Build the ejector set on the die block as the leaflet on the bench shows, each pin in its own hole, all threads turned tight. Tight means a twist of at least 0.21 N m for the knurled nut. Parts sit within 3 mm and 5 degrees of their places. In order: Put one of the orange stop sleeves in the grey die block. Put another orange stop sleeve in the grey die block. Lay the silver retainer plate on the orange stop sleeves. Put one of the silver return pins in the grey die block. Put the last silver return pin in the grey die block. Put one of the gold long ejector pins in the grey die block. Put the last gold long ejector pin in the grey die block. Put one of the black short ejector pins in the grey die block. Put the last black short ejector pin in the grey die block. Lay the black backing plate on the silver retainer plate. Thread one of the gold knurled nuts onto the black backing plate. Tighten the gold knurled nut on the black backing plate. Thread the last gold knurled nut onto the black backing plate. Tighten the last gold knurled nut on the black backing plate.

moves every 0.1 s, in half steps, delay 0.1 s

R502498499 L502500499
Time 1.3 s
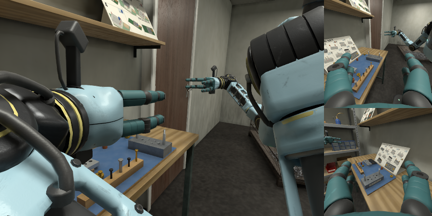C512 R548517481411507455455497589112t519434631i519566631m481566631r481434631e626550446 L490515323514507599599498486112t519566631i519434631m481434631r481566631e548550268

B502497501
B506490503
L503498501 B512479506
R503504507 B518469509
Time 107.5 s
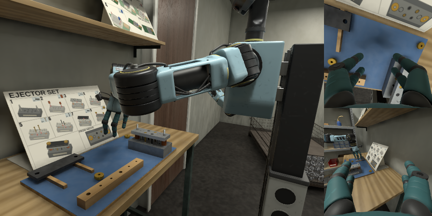C512 R532517547418507443443497582112t519434631i519566631m481566631r481434631e614550522 L459560425488599511515491598063t519540631i519461631m481460631r481540631e496511348

L426512436499448494500
L426512436499450494500
L425512438499450494500
L427512438499450494500
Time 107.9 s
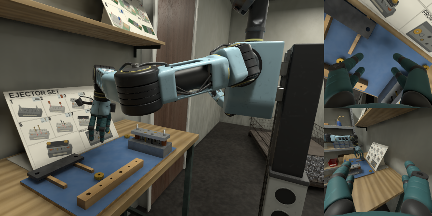C512 R532517547418507443443497582112t519434631i519566631m481566631r481434631e614550522 L449562416489599507490491599063t519540631i519461631m481460631r481540631e496510347

L427512438499450494500
L427514438499450494500
L427514438499450494500
L427514438499450494500
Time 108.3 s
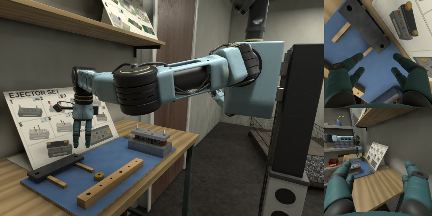C512 R532517547418507443443497582112t519434631i519566631m481566631r481434631e614550522 L435565405492600504459493591063t519540631i519461631m481460631r481540631e495511350

L430514441499448494500
L437516448499448494500
L452520458499450494500
L468526471499450494500
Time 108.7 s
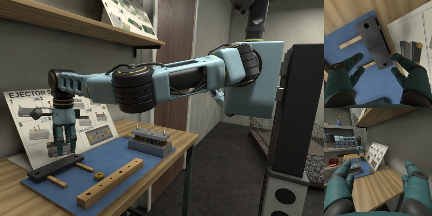C512 R532517547418507443443497582112t519434631i519566631m481566631r481434631e614550522 L425567397495600502438496578063t519540631i519461631m481460631r481540631e493511354

L482530486499450494500
L492532494499452494500
L500532498499458496500
L502528500499466496500
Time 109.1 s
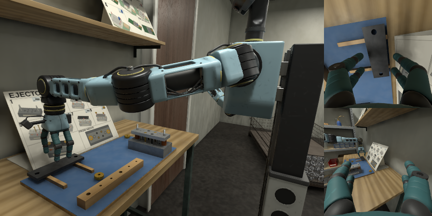C512 R532517547418507443443497582112t519434631i519566631m481566631r481434631e614550522 L422573394499600500417499556063t519540631i519461631m481460631r481540631e491512361

L502520500500478498500
L502512500
L502504500500494500500
hold
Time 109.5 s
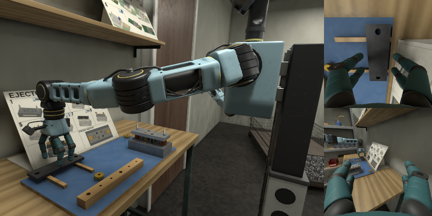C512 R532517547418507443443497582112t519434631i519566631m481566631r481434631e614550522 L422575394500600500412500548063t519540631i519461631m481460631r481540631e491513363

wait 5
L504498499
hold
hold
hold
L504506499
L502512500
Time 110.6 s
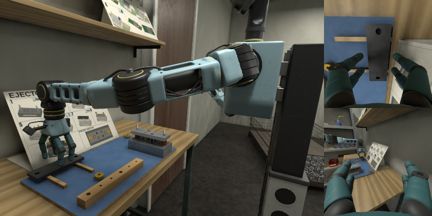C512 R532517547418507443443497582112t519434631i519566631m481566631r481434631e614550522 L422575395500600500412500547063t519540631i519461631m481460631r481540631e491513363

L502526500
L502534500t500494500i500506500m500505500r500495500
L502534500t500497500i500504500m500504500r500496500
L502524500t500487498i500519497m500519497r500481497
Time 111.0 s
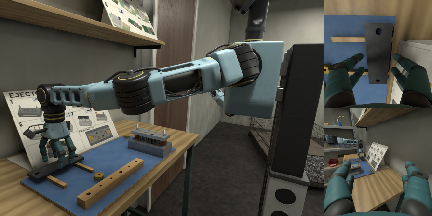C512 R532517547418507443443497582112t519434631i519566631m481566631r481434631e614550522 L422579395500600500412500547061t519539631i519461631m481461631r481539631e491514364

L502514500t500495500i500505500m500505500r500495500
Lt500498500i500504500m500503500r500497500
Lt500486497i500522495m500521495r500479495
Lt500475493i500538486m500538487r500462487
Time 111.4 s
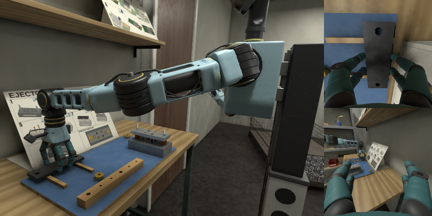C512 R533517547418507443443497582112t519434631i519566631m481566631r481434631e614550522 L422582395500600500412500547052t519535631i519466631m481466631r481535631e492515365

Lt500469490i500546479m500545480r500454480
hold
L503502497
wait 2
L501492498500504500500
L501478498500510500500
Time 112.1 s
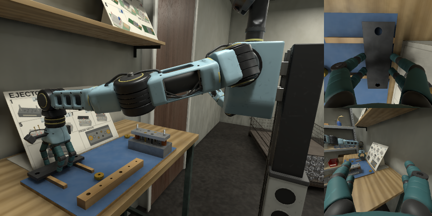C512 R532517547418507443443497582112t519434631i519566631m481566631r481434631e614550522 L422582395500600500412500547049t519533630i519467631m481467631r481533631e492515365

L504452499500520500500
L507426502500528502500
L521410509500538502500
L540406521500544502500
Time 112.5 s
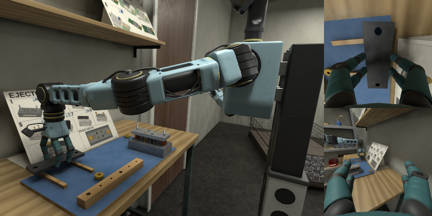C512 R532517547418507443443497582112t519434631i519566631m481566631r481434631e614550522 L422574395500600500419500559049t519533630i519467631m481467631r481533631e492512361

L565420539500546500500
L585438553500546500500
L603454565500548498500
L612462571500548498500
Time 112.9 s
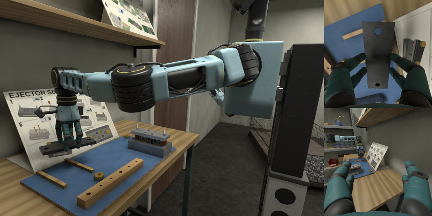C512 R532517547418507443443497582112t519434631i519566631m481566631r481434631e614550522 L433563402499600500437500578049t519533630i519467631m481467631r481533631e493510353

L617464574500548498500
L619466573500548500500
L619468573501548498500
L619468573501548498500
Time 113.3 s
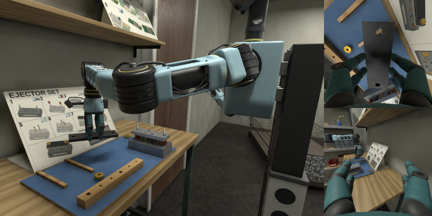C512 R532517547418507443443497582112t519434631i519566631m481566631r481434631e614550522 L452559414499600499460500592049t519533630i519467631m481467631r481533631e494510351

L620468575501548498500
L620468575500548498500
L620468575500548500500
L619468573500548500500
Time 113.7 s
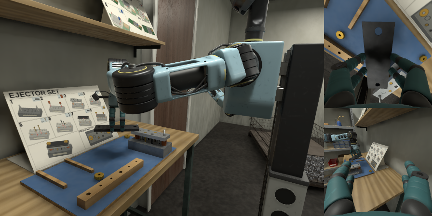C512 R532517547418507443443498582112t519434631i519566631m481566631r481434631e614550522 L468555424499600499482500598049t519533630i519467631m481467631r481533631e494511352

L617468574501548498500
L615468574501548498500e481492565
L605476567501548498500e482484560
L592488555500548500500e485484557
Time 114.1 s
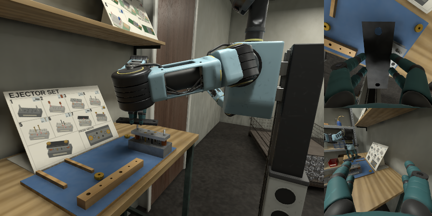C512 R532517547418507443443498582112t519434631i519566631m481566631r481434631e614550522 L488550438500600500512500599049t519533630i519467631m481467631r481533631e491510363

L565506539500548500500e492496541
L543520524500546500500e497506528
L521530511501540498500e501510512
L511530503501532498500
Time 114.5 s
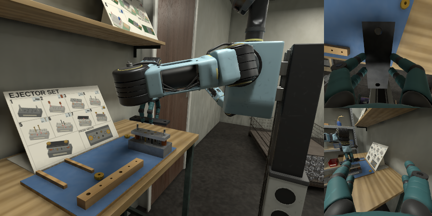C512 R532517547418507443443498582112t519434631i519566631m481566631r481434631e614550522 L496553443499600500536501593049t519533630i519467631m481467631r481533631e490510368

L504520499502520500500
L504510499500512500500
hold
L501498498
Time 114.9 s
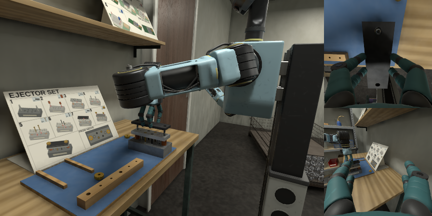C512 R532517547418507443443498582112t519434631i519566631m481566631r481434631e614550522 L497556443500600500545500589049t519533630i519467631m481467631r481533631e490511368

L501496498
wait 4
L501492498
L501490498
L500486498
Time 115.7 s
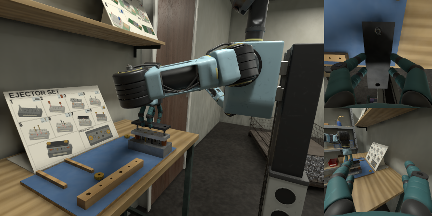C512 R532517547418507443443498582112t519434631i519566631m481566631r481434631e614550522 L497556443500600500545500589049t519533630i519467631m481467631r481533631e490511368

L500484498
L500488498
L501494498
L501502498
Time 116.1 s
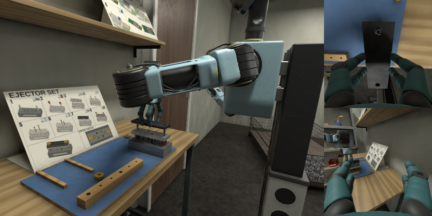C512 R532517547418507443443498582112t519434631i519566631m481566631r481434631e614550522 L496555443500600500545500589049t519533630i519467631m481467631r481533631e490511368

L501506498
L501508498
L501508498
L503510497
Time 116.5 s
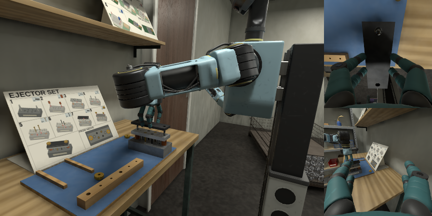C512 R532517547418507443443498582112t519434631i519566631m481566631r481434631e614550522 L496557443500600500545500589049t519533630i519467631m481467631r481533631e490511368

L503510497
L503510497
L501508498
L502508500
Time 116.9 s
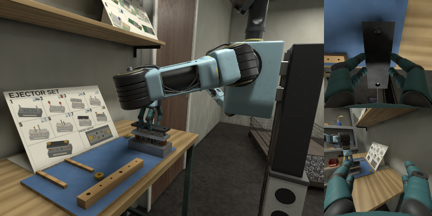C512 R532517547418507443443498582112t519434631i519566631m481566631r481434631e614550522 L496559443500600499545500589049t519533630i519467631m481467631r481533631e490512368

L502508500
L501508498
L501510498
L501510498
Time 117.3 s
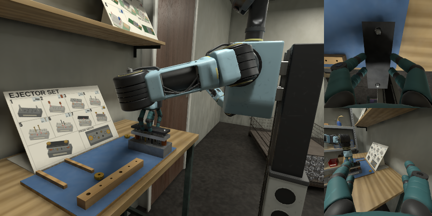C512 R532517547418507443443498582112t519434631i519566631m481566631r481434631e614550522 L496562443500600500545500589049t519533630i519467631m481467631r481533631e491513367

L501510498
L501506498
L501506498
hold
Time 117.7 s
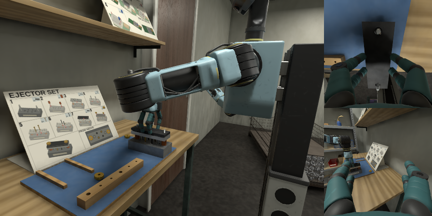C512 R532517547418507443443498582112t519434631i519566631m481566631r481434631e614550522 L496564443500600499545500589049t519533630i519467631m481467631r481533631e491514367

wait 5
L501498498
hold
L501500498
hold
hold
L501496498
hold
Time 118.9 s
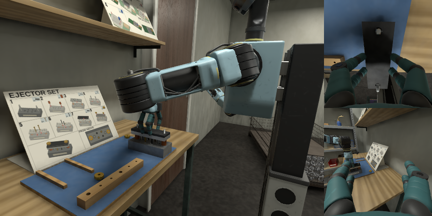C512 R532517547418507443443498582112t519434631i519566631m481566631r481434631e614550522 L496564443500600499545500589049t519533630i519467631m481467631r481533631e491514367

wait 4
L501500498t500483497i500527492m500527493r500474493
Lt500498500i500503500m500503500r500497500
Lt500502500i500498500m500498500r500502500
Lt500504500i500496500m500496500r500504500
Lt500504500i500496500m500496500r500504500
hold
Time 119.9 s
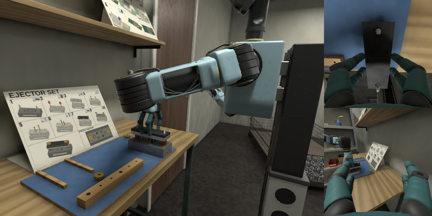C512 R533517547418507443443498582112t519434631i519566631m481566631r481434631e614550522 L496564443500600500545500589056t519536631i519464631m481464631r481536631e491514367

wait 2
L501494498502498500500
L501484498502496500500
L501466498500490500500
L501440498500482500500
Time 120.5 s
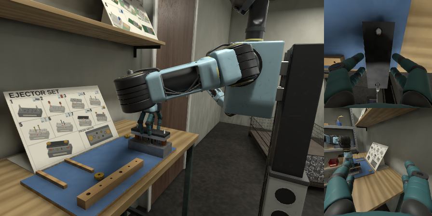C512 R532517547418507443443498582112t519434631i519566631m481566631r481434631e614550522 L496563443500600500544500590060t519538631i519462631m481462631r481538631e491514367

L500422500500476500500t500489501i500511500m500511500r500489500
L497414505500468500500t500488501i500512500m500512500r500488500
L489428513500464500500t500488500i500512500m500512500r500488500e489458521
L477452524500460500500t500492500i500512500m500512500r500488500e489460532
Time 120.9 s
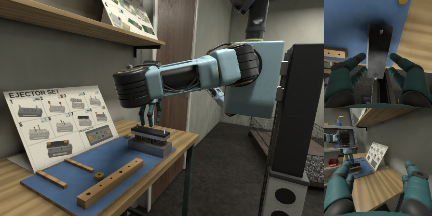C512 R532517547418507443443497582112t519434631i519566631m481566631r481434631e614550522 L496551444500600500531500595042t519528631i519470631m481470631r481529631e489509369

L464482536500456500500t500492498i500511497m500511497r500489497e492474535
L453508545500454500500t500497500i500504500m500504500r500497500
L449524552500452502500t500492498i500511497m500511497r500489497
L448534554500450502500t500485495i500523491m500523491r500477491
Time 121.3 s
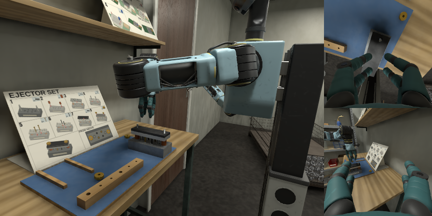C512 R532517547418507443443498582112t519434631i519566631m481566631r481434631e614550522 L490549450500600500507500600024t519521631i519480630m481480630r481520630e488506375

L446538555500450502500t500497499i500505499m500505499r500496499
L446538555500450502500t500505502i500492503m500492503r500508503
L446538555500450502500
L446538555502452501500i500491503
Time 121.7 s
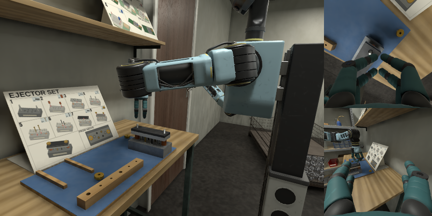C512 R532517547418507443443498582112t519434631i519566631m481566631r481434631e614550522 L482554458500600499483501599009t519515629i519489628m481489628r481511628e489507382

L446538555502452501500
L446538555503450503500
L448540554501450504500
L450544549501450504500
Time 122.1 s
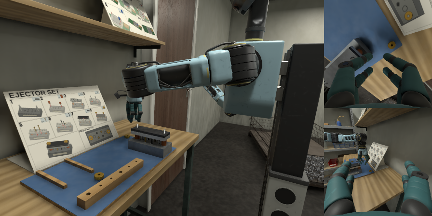C512 R532517547418507443443498582112t519434631i519566631m481566631r481434631e614550522 L473560467501600499457501590022t519519631i519481631m481481631r481519631e491509393

L459552541500452502500
L470564528502452501500
L481570515502456501500
L491566506501464504500
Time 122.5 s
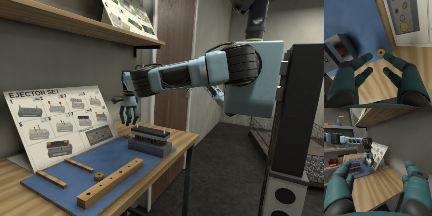C512 R533517547418507443443498582112t519434631i519566631m481566631r481434631e614550522 L466568475501600499434501575022t519519631i519481631m481480631r481519631e495510404

L498554500501474504500
L501536498500484502500
hold
hold
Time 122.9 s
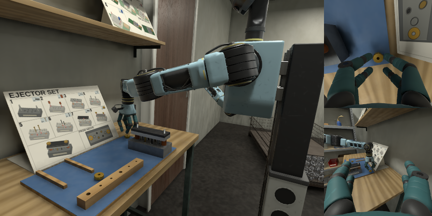C512 R532517547418507443443498582112t519434631i519566631m481566631r481434631e614550522 L465577476499600499422500563022t519519631i519481631m481480631r481519631e497514406

hold
hold
hold
L501500498
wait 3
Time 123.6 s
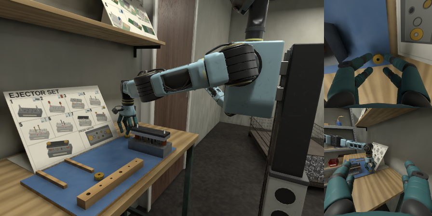C512 R533517547418507443443498582112t519434631i519566631m481566631r481434631e614550522 L465578476499600500422500562022t519519631i519481631m481480631r481519631e497514407

hold
hold
L501498496
L500498494
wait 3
L501504498
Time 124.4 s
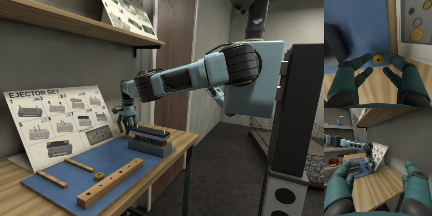C512 R532517547418507443443498582112t519434631i519566631m481566631r481434631e614550522 L465578476499600500422500562022t519519631i519481631m481480631r481519631e497514406

L500510498
L499522496
L501530496t500496500i500505500m500505500r500495500
L501530496
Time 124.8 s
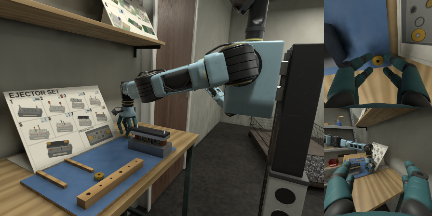C512 R533517547418507443443498582112t519434631i519566631m481566631r481434631e614550522 L465580476499600499422500562022t519519631i519481631m481480631r481519631e498515407

L501522496t500495500i500505500m500505500r500495500
Lt500496500i500505500m500505500r500495500
Lt500496500i500505500m500505500r500495500
L501502498t500495500i500505500m500505500r500495500
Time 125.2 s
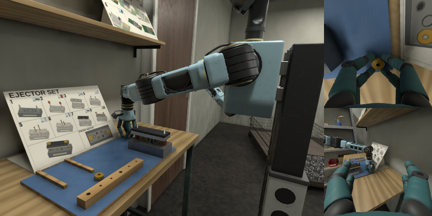C512 R533517547418507443443498582112t519434631i519566631m481566631r481434631e614550522 L465584475499600499422500562010t519513631i519487631m481486631r481514631e499516408

Lt500495500i500505500m500506500r500499500
Lt500495500i500501500m500506500r500501500
Lt500495500m500506500
Lt500498499i500502499m500503499r500498499
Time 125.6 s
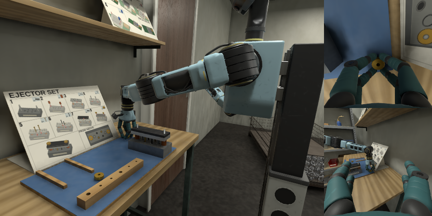C512 R533517547418507443443498582112t519434631i519566631m481566631r481434631e614550522 L465584476499600500422500562003t519509632i519489632m481491632r481513631e499516408

Lt500496498i500508497m500507496r500492497
L501498496502498500500t499494496i500512495m500511494r500488495
L501490498502494500500r500489496
L503480495500490500500
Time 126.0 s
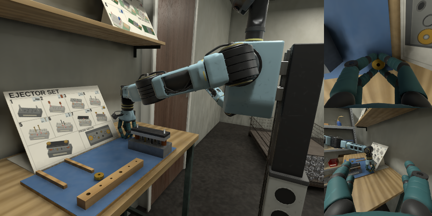C512 R532517547418507443443498582112t519434631i519566631m481566631r481434631e614550522 L465584476500600500421500561000t519508630i519492631m481493631r481510630e499516407

L505462495500480500500m500509496
L506446490500470500500
L512434481500462500500
L519428468500456500500
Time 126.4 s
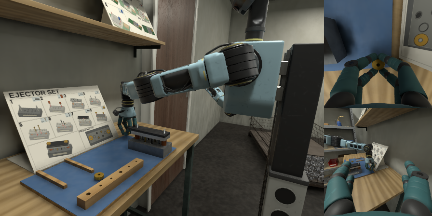C512 R533517547418507443443498582112t519434631i519566631m481566631r481434631e614550522 L465577475499600500413499550000t519508630i519492631m481493631r481510631e496514404

L527428458500452500500
L531428449500452500500
L534430446500452498500
L535430444500450498500
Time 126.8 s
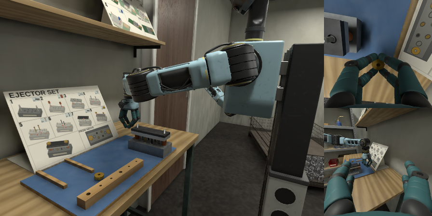C512 R532517547418507443443498582112t519434631i519566631m481566631r481434631e614550522 L469567469499600500404499529000t519508630i519492631m481493631r481510631e493512397

L535432444500450498500
L535432444500450498500
L535432442500450498500
L535434444500452498500
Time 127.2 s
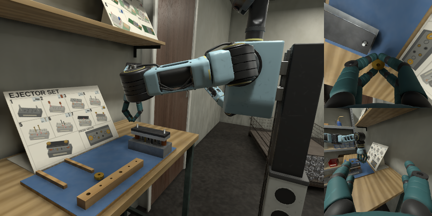C512 R533517547418507443443498582112t519434631i519566631m481566631r481434631e614550522 L475555460499600500400499498000t519508630i519492631m481493631r481510631e490510385

L534446446500452498500e492476451
L530462453500452498500e494478458
L524494463500454498500
L517522475500458498500
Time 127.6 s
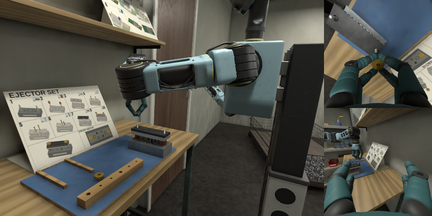C512 R533517547418507443443497582112t519434631i519566631m481566631r481434631e614550522 L480548452499600500404499472000t519508630i519492631m481493631r481510631e489507377

L509542485500466498500
L504548493500474498500
L503538495498484500500
L503524497500484500500
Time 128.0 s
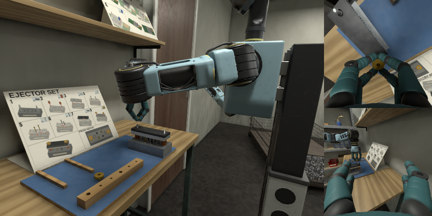C512 R532517547418507443443498582112t519434631i519566631m481566631r481434631e614550522 L481555451500600500410500457000t519508630i519492631m481493631r481510631e489510375

L501510498500460500500
L501504498500428500500
L501500498500402500500
L501500498500390500500
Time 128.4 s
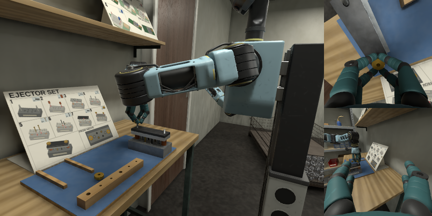C512 R533517547418507443443497582112t519434631i519566631m481566631r481434631e614550522 L481556451500600499423500436000t519508630i519492631m481493631r481510631e490511375

L500498498500386500500
L500498498500388500500
L501498498500412500500e510534508
L501498498500440500500e523568519
